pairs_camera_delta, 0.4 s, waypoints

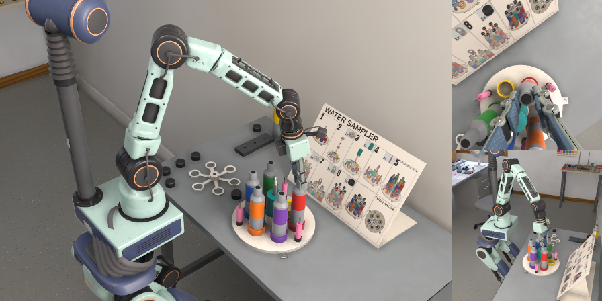R 223 89 1666, 20 76 62, 27 57 -78, 24. Base. Camera 1264, 0 -81 -59

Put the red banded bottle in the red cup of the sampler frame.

position x=+0 y=+13 z=+10 rotation rx=+0.5 ry=+0.0 rz=+0.0 grip=-24 | base forward=+0 left=+0 turn_left=+0.1
